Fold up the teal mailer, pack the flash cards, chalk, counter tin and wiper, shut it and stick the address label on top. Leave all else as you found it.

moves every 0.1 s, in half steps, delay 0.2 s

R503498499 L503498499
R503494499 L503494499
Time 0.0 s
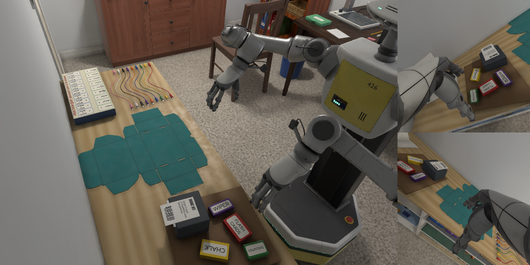C544 R535673475500600500415500447104t509490633i525612635m507613635r489613631e552649572 L560670367500600500585500553104t509510633i525388635m506387635r489387631e654645334

R502484501e499488497 L502484501e497488501
R504470502e499472497 L504470502e499474502
R504456502e499462497 L504456502e497460501
R504446500e496456494 L504446500e497454501
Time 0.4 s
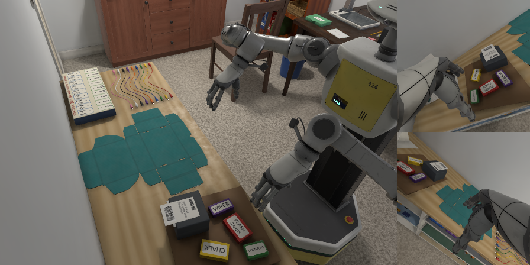C544 R535671475500600500415500447104t509490633i525612635m507613635r489613631e552648572 L559667367500600500585500553104t509510633i525388635m506387635r489387631e654644334

R503448499e496456494 L503448499e497454501
R503454499e498460495 L503454499e497460501
R503456499e497460497 L503456499e499458502
R503456499e497460497 L502456501e499460502
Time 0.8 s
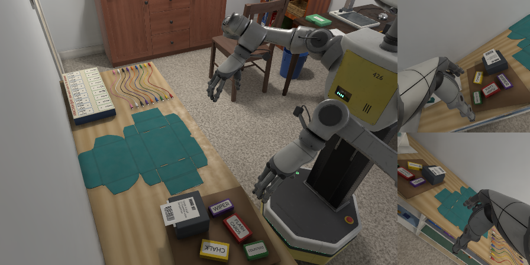C544 R535660475500600500415500447104t509490633i525612635m507613635r489613631e551636572 L560656367500600500585500553104t509510633i525388635m506387635r489387631e654632334

R502454501e497460497 L502456501e498458504
R502454501e499460497 L504456500e497458501
R504454500e499458497 L504454500e499458502
R504454500e497458497 L503454499e499456502
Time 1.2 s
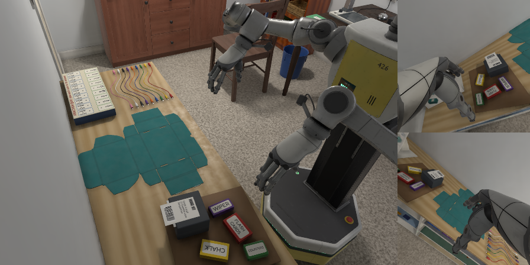C544 R535650475500600500415500447104t509490633i525612635m507613635r489613631e551627572 L559646367500600500585500553104t509510633i525388635m506387635r489387631e654622334

R503458499e497462497 L503458499e497460501
R503470499e499470497 L503470499e499470502
R503484499e501482498 L502484501e497484501
Re499496497 L504494502
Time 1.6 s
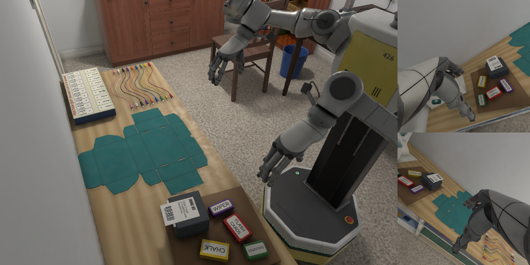C544 R535642475500600500415500447104t509490633i525612635m507613635r489613631e551618572 L559638366500600500585500553104t509510633i525388635m506387635r489387631e654614334

hold
R502496501
hold
hold
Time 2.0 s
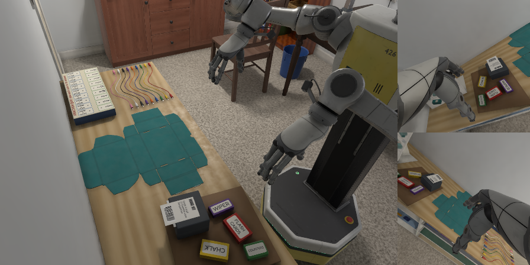C544 R535642475500600500415500447104t509490633i525612635m507613635r489613631e552618572 L560638367500600500585500553104t509510633i525388635m506387635r489387631e654613334

B503497498
L503498499 B509490494
B518482489
B526473484
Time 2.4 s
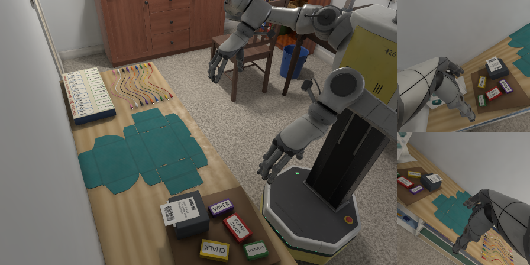C544 R534641477500600500415500447104t509490633i525612635m507613635r489613631e550617574 L558637368500600500585500553104t509510633i525388635m506387635r489387631e650613335

B533466479
B539460476
B543456473
B544453472
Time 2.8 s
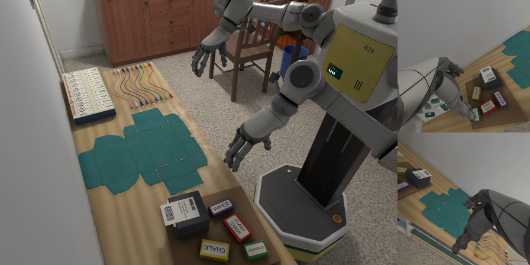C544 R514642490500600500412500452104t509490633i525612635m507613635r489613631e537617586 L531638380500600500588500548104t509510633i525388635m506387635r489387631e623613341

B544452471
B543454472
B541457474
B537462477
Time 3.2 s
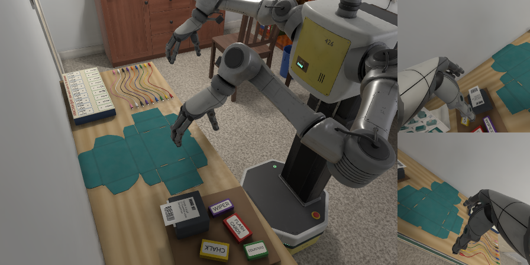C544 R488642512500600500408500460104t509490633i525612635m507613635r489613631e520617605 L496638401500600500592500540104t509510633i525388635m506387635r489387631e585613354

B530469481
B523477486
B515485491
hold
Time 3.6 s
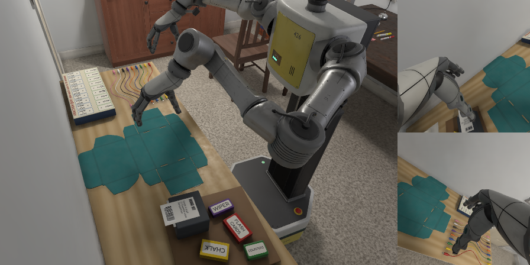C544 R472642527501600500406500465104t509490633i525612635m507613635r489613631e510617617 L474638416501600500594500535104t509510633i525388635m506387635r489387631e563613363

hold
hold
hold
hold
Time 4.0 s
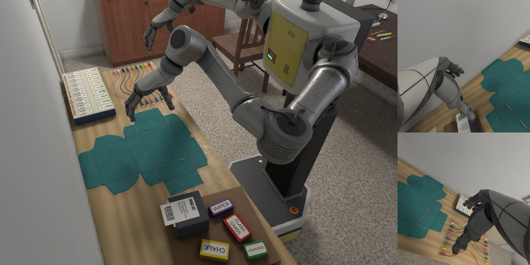C544 R471641530500600500406500466104t509490633i525612635m507613635r489613631e507617621 L472637418500600500594500534104t509510633i525388635m506387635r489387631e556613366

hold
hold
hold
hold
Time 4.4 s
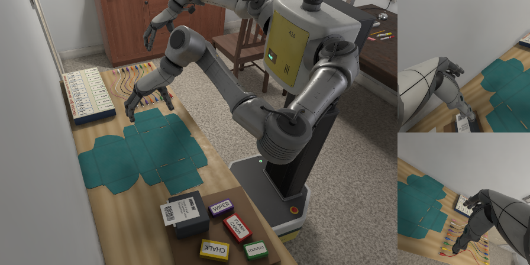C544 R470642530500600500406500466104t509490633i525612635m507613635r489613631e507617621 L470638419500600500594500534104t509510633i525388635m506387635r489387631e556613366

hold
E502501
E518510
E544525
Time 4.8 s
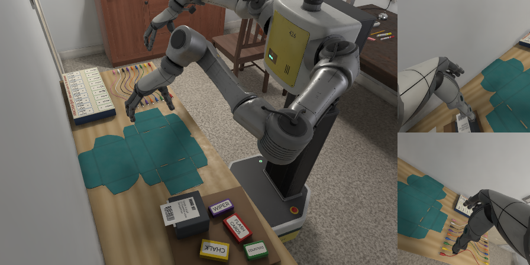C544 R470641530500600500406500466104t509490633i525612635m507613635r489613631e507617621 L471638418500600500594500534104t509510633i525388635m506387635r489387631e556613366

E569538
E576542
E560533
hold
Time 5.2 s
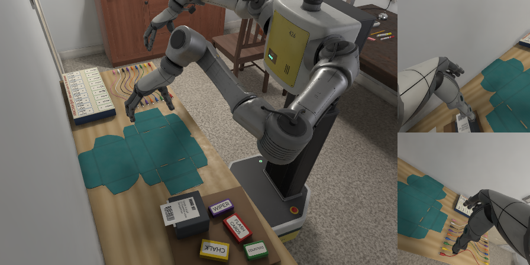C544 R470641530500600500406500466104t509490633i525612635m507613635r489613631e507617621 L471638418500600500594500534104t509510633i525388635m506387635r489387631e556613366

hold
hold
hold
hold
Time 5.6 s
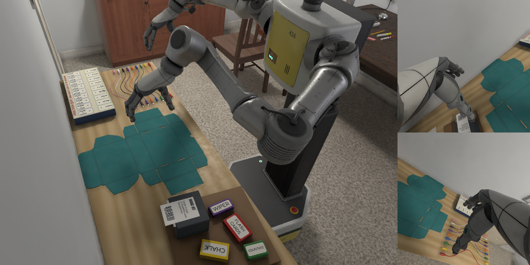C544 R470642530500600500406500466104t509490633i525612635m507613635r489613631e507617621 L471638418500600500594500534104t509510633i525388635m506387635r489387631e556613366

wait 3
Lr499511501
Lr499545493
Li501500500r500563468
Lr501553444
Lr502523450
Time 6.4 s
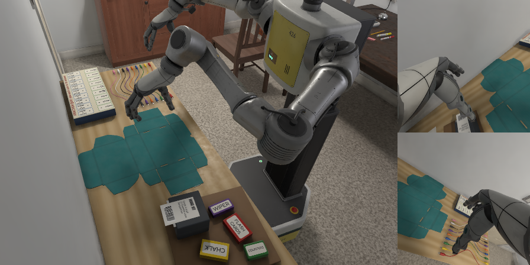C544 R470642530500600500406500466104t509490633i525612635m507613635r489613631e507617621 L471638418500600500594500534104t509510633i525388635m506387635r487433622e556613366

hold
hold
Lr500500498
hold
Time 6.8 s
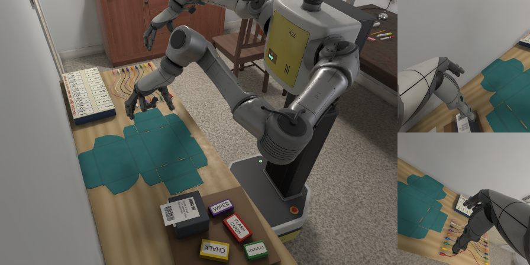C544 R470642530500600500406500466104t509490633i525612635m507613635r489613631e507617621 L471638418500600500594500534104t509510633i526388635m506387635r489456573e556613366

Rr499489501
Rr499455493
Ri501500500r500437468
Rr501447444
Rr502477450
hold
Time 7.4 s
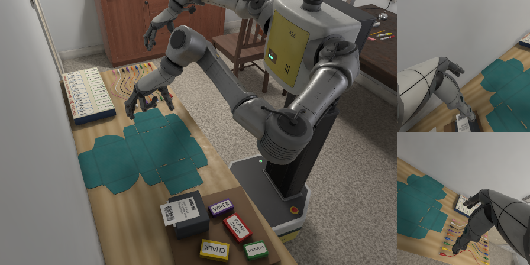C544 R470642530500600500406500466104t509490633i525612635m507613635r487567622e507617621 L471638418500600500594500534104t509510633i526388635m506387635r489456572e556613366

hold
Rr500500498
R505500496498500499500
R508506486493500496500
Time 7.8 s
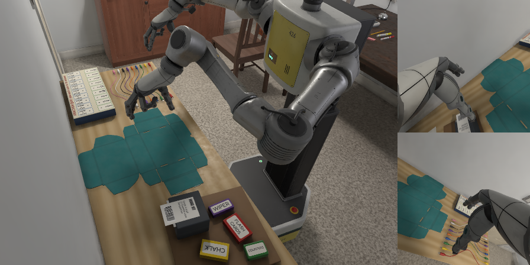C544 R470642530500600500406500466104t509490633i526612635m507613635r489544572e507617621 L471638418500600500594500534104t509510633i526388635m506387635r489456572e556613366

R517516468482500487500
R528524449470502477500e496540488
R540530431457506467500e498554487
R552530414445508455500e503572483
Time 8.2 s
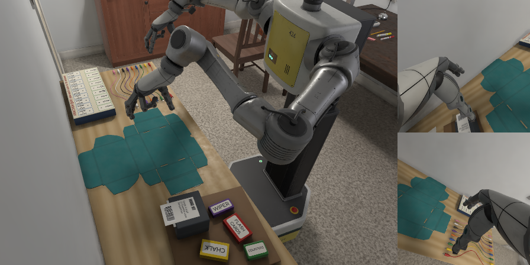C544 R473644525507599491406504466104t509490633i526612635m507613635r489543572e506622619 L471638418500600500594500534104t509510633i526388635m506387635r489456572e556613366

R562524402435514442500e508592479
R565510397425522427500e519608476
R558490400417528413500e533620473
R539466412414536399500e545624471
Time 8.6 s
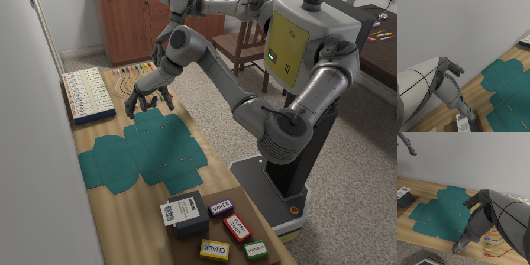C544 R483649507534584457408521468104t509490633i526612635m506613635r489543572e507634617 L471638418500600500594500534104t509510633i526388635m506387635r489456572e556613366

R513446433413540389500e555620470
R475430459412542386500e558602474
R435420488415542385500e547576480
R396420514419542379500e530550481
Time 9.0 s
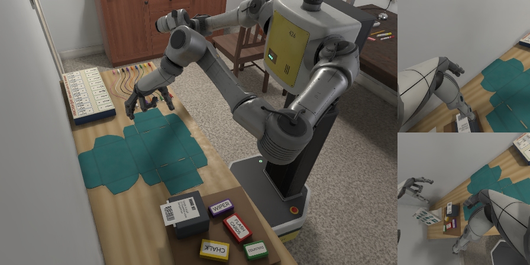C544 R492640487552509415430562463104t509490633i526612635m506613635r489543572e515658611 L471638418500600500594500534104t509510633i526388635m506387635r489456572e556613366

R364430532421538364500e511530481
R347452541423530353500e496516476
R346482542427520351500
R357514540427514353500
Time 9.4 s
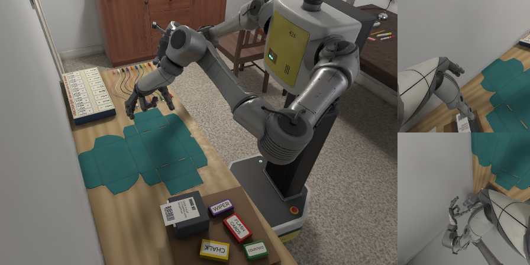C544 R464619490484430431491571430104t509490633i526612635m506613635r489543572e521669607 L471638418500600500594500534104t509510633i526388635m506387635r489456572e556613366

R369544535426514355500
R382570529426514359500
R399590523428514363500
R418604516430516369500e476494478
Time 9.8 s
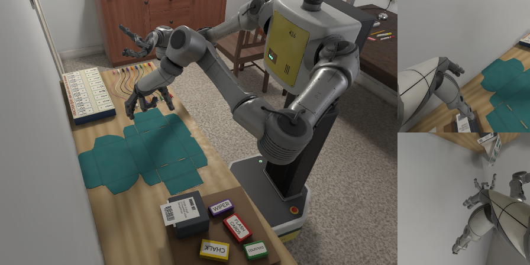C544 R434623498419454464531519407104t509490633i526612635m506613635r489543572e518669603 L471638418500600500594500534104t509510633i526388635m506387635r489456572e556613366

R441612509434520374500e476492478
R461612502439524381500e478494478
R479608496444526391500e480492479
R494602494451526400500e479492480
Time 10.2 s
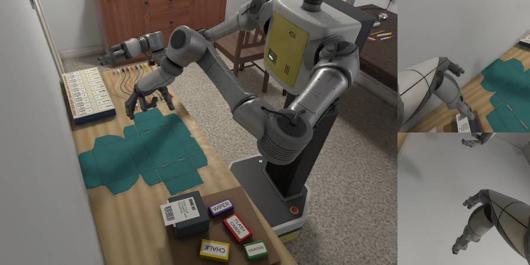C544 R414652502411541478495445417104t509490633i526612635m506613635r489543572e513668598 L471638418500600500594500534104t509510633i526388635m506387635r489456572e556613366

R504590493459528410500e480492483
R512578491464528420500e482492484
R517566491471526431500e485492486
R519554493479522443500e487492487
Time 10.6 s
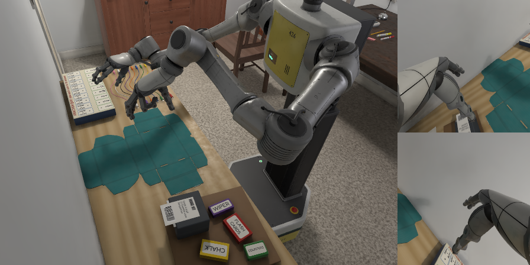C544 R414675500453583469439444444104t509490633i526612635m506613635r489543572e510667594 L471638418500600500594500534104t509510633i526388635m506387635r489456572e556613366

R518540494485518456500e488494488
R515528495489514468500e490496489
R511518497495510478500e492496490
R505508499497504489500e494496494
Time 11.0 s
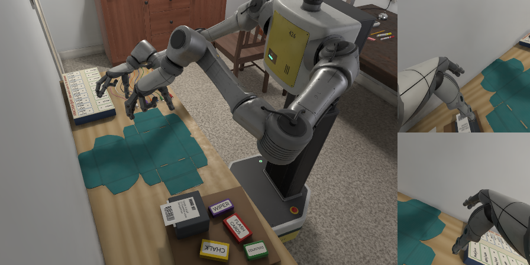C544 R418686499480590461415464462104t509490633i526612635m506613635r489543572e508666593 L471638418500600500594500534104t509510633i526388635m506387635r489456572e556613366

hold
hold
hold
hold
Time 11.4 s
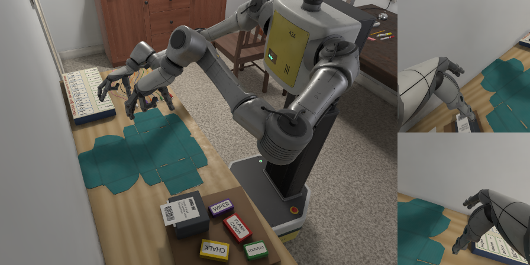C544 R420689498488590459410472467104t509490633i526612635m506613635r489543572e508666593 L471638418500600500594500534104t509510633i526388635m506387635r489456572e556613366

hold
R504496500
R504494500
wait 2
R503498499
R503500499t500503501i500498501m500499500 L503502499t500497501i500502501m500501500
